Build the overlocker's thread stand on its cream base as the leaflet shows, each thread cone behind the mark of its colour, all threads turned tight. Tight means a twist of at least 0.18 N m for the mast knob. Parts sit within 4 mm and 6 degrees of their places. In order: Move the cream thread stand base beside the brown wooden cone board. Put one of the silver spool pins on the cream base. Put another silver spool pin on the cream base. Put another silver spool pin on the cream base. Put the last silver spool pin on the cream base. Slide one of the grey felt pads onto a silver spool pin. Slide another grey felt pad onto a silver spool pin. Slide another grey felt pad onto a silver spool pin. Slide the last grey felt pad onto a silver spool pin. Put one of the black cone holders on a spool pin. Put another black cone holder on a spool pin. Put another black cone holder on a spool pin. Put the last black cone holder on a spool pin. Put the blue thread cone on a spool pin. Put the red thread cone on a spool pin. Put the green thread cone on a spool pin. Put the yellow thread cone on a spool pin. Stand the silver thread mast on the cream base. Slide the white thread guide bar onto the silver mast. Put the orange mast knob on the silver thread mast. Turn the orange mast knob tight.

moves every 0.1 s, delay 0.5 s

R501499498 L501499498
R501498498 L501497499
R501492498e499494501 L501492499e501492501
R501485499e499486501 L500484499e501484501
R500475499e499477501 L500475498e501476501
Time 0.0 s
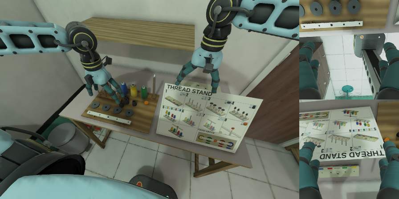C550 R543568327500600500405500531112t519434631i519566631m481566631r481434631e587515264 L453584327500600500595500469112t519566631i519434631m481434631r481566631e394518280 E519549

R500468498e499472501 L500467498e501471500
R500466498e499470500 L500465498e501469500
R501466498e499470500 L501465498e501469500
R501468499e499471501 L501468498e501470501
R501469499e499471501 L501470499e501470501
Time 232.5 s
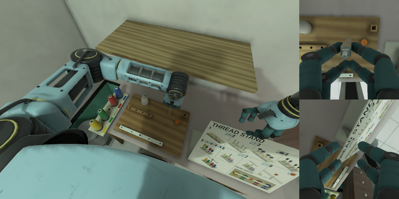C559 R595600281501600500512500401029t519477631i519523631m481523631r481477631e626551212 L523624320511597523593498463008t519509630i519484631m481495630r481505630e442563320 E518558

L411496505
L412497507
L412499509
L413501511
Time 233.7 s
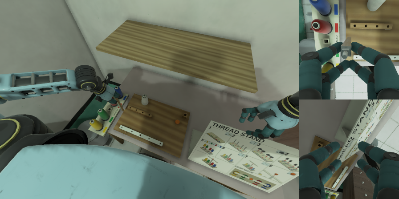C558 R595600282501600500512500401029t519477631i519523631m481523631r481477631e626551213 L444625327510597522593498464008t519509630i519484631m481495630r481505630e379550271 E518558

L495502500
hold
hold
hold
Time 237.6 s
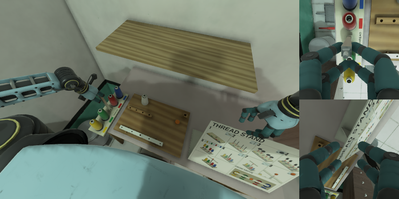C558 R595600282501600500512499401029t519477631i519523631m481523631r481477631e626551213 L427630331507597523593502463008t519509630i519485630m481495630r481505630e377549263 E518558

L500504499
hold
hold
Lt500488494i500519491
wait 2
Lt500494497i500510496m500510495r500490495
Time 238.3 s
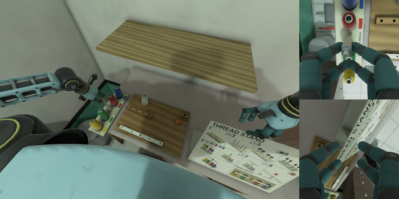C558 R595600282501600500512499401029t519477631i519523631m481523631r481477631e626551213 L427631331507597523593502463003t519507630i519487630m481495630r481505630e377549263 E518558

L499499499t500501500i500501500m500501500r500501500
Lt500502500i500498500m500498500r500502500
Lt500504500i500496500m500496500r500504500
Lt500511500i500489500m500487500r500512500
Lt500514501i500486501m500487501r500513501
Lt500510501i500492501m500488501
Li500500501
L500497499r500503500
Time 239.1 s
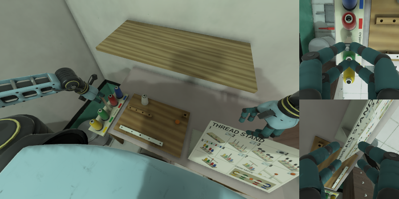C558 R595600282501600500512499401029t519477631i519523631m481523631r481477631e626551213 L427630331507597523593502463007t519509630i519486630m481493630r481508630e377549263 E518558

L500485499
L502471498500501500500t500504500i500497500m500495500r500505500
L509459493499507501500r500505500
L520458485498515502500
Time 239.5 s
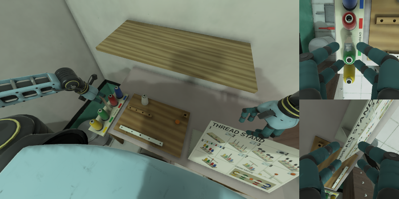C558 R595600282501600500512499401029t519477631i519523631m481523631r481477631e626551213 L427630331507597523593502463031t519522631i519475631m481481631r481519631e377549263 E518558

L533481476496526503500
L545509469495535503500
L552534464495541504500
L556546462495543504500
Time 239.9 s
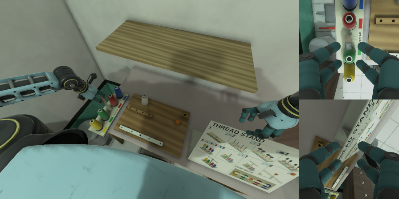C558 R595600282501600500512499401029t519477631i519523631m481523631r481477631e626551212 L427626330507597523593502463031t519524631i519476631m481477631r481523631e377548261 E518558

L557551460495544504500
L557552460495544503500
L557552459496544504500e532531564
L557552459497544505500e543535567
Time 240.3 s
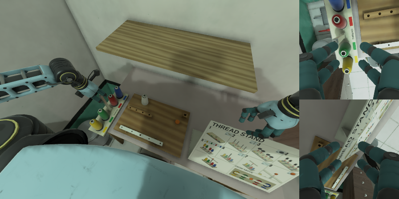C558 R595600282501600500512500401029t519477631i519523631m481523631r481477631e626551213 L437621324509598518580503440036t519526631i519474631m481474631r481526631e378548266 E518558

L557551460499544506500
L557551460499544506500
L556550461499543506500
L554548462499540505500
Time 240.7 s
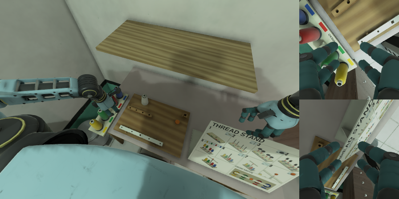C558 R595600282501600500512499401029t519477631i519523631m481523631r481477631e626551213 L454636312510599508544502410036t519526631i519474631m481474631r481526631e384556283 E518558

L543543469500532504500
L530536478500522502500
L516524487500512501500
L506513494500506500500
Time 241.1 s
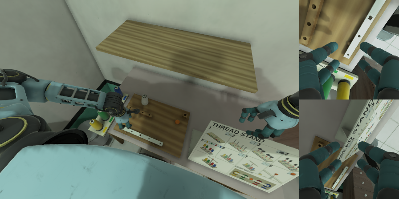C558 R595600282501600500512499401029t519477631i519523631m481523631r481477631e626551212 L471652301506600502499502400036t519526631i519474631m481474631r481526631e401568303 E518558

hold
hold
hold
hold
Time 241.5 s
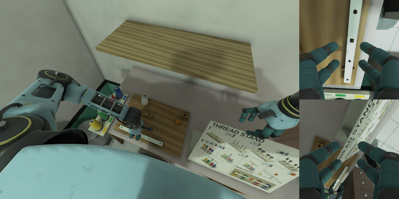C558 R595600281501600500512500401029t519477631i519523631m481523631r481477631e626551212 L484666292501600500466500406036t519526631i519474631m481474631r481526631e417578309 E518558

hold
hold
hold
hold
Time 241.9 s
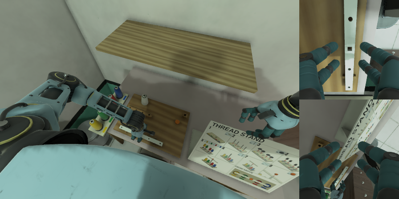C558 R595600282501600500512500401029t519477631i519523631m481523631r481477631e626551212 L485668291501600500463500407036t519526631i519474631m481474631r481526631e419579309 E518558

L499500500
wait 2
L498509499
L498518499
L498523498
L499522499
L499515499
L499509499
hold
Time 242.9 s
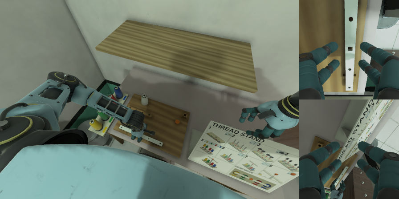C558 R595600282501600500512500401029t519477631i519523631m481523631r481477631e626551212 L485669291501600500463500407036t519526631i519474631m481474631r481526631e419580309 E518558

Lt500496500i500505500m500505500r500495500
hold
Lt500496500i500505500m500505500r500495500
Lt500496500i500505500m500505500r500495500
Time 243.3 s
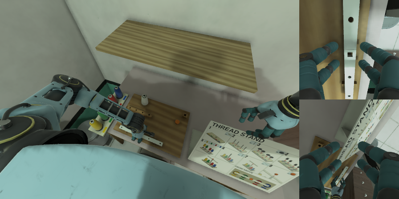C558 R595600282501600500512500401029t519477631i519523631m481523631r481477631e626551212 L485675291501600500463500407036t519526631i519474631m481474631r481526631e420582308 E518558

Lt500496500i500505500m500505500r500495500
Lt500496500i500505500m500505500r500495500
Lt500496500i500505500m500505500r500495500
Lt500498501i500505500m500501500r500499500
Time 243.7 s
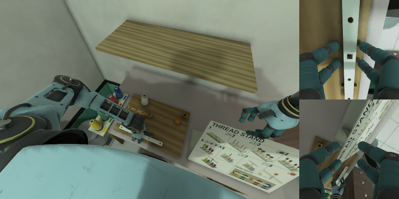C558 R595600282501600500512500401029t519477631i519523631m481523631r481477631e626551212 L485676291501600500463500407029t519523631i519477631m481478631r481522631e420583308 E518558

Lt500496499i500508497m500509497r500491497
Lt500490495i500517492m500518492r500482492
Lt500485493i500524488m500525488r500475488
hold
